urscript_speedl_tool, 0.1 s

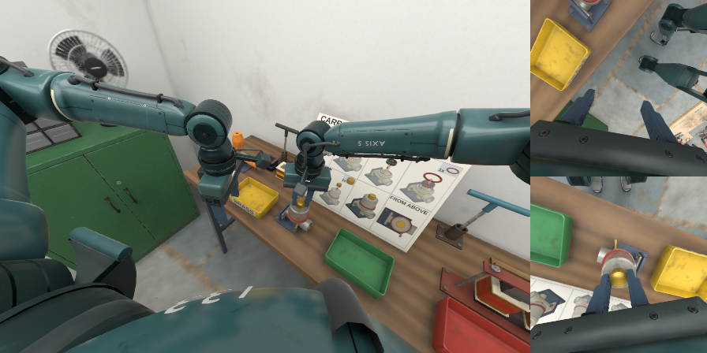R 104 402 330, 0 100 1, -99 0 15, 26. L -87 339 266, 1 100 0, -19 0 -98, 74. Base. Camera 525, 0 68 74, 100 0 0

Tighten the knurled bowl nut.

speedl(in_tool([0.000, 0.000, 0.000, -0.01, -0.01, 2.17]), a=5) # right
rq_move(208) # right
speedl(in_tool([0.000, 0.000, 0.000, 0.00, 0.00, 0.00]), a=5) # left
rq_move(82) # left
set_base([0.000, 0.000, 0.00])
